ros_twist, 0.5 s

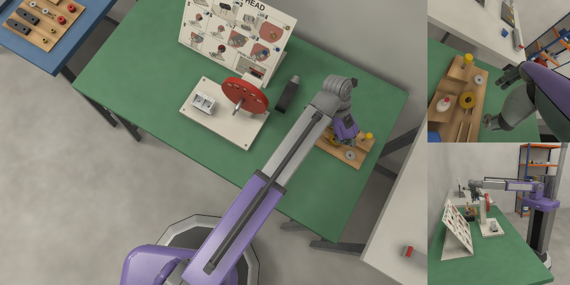R 589 -435 139, 3 3 -100, -71 -70 -4, 60, tips 15 10 122, 24 85 123, 6 85 123, -9 31 78, -18 32 70. Base. Camera 208 -56 1201, 27 4 -96, 12 -99 -1

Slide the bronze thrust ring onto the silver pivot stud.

twist: {linear: {x: 0.027, y: -0.044, z: -0.142}, angular: {x: 0.14, y: 0.39, z: 0.14}}
gripper: {position: 0.060}
thumb: {thumb_x: 0.000, thumb_y: 0.000, thumb_z: 0.000}
index: {index_x: 0.000, index_y: 0.000, index_z: 0.000}
middle: {middle_x: 0.000, middle_y: 0.000, middle_z: 0.000}
ring: {ring_x: 0.000, ring_y: 0.000, ring_z: 0.000}
little: {little_x: 0.000, little_y: 0.000, little_z: 0.000}
cmd_vel: {linear: {x: 0.000, y: 0.000}, angular: {z: 0.000}}
